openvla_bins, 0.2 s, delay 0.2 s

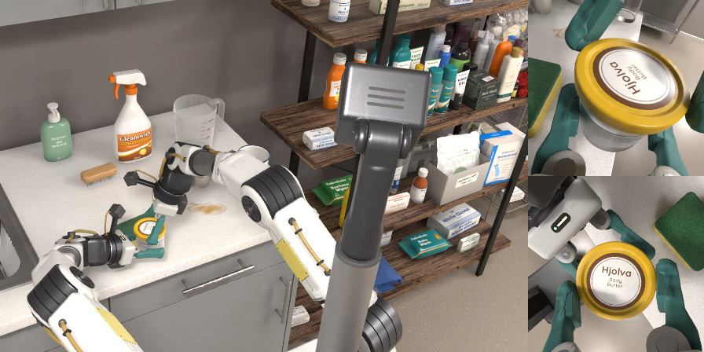R -248 112 1527, -45 76 47, -20 -59 78, 71. L -257 151 1554, 70 -4 71, 63 50 -59, 63. Camera 2037, 9 -81 -59

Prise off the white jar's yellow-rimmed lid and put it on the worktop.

128 122 124 128 128 128 113 128 128 128 128 128 128 187
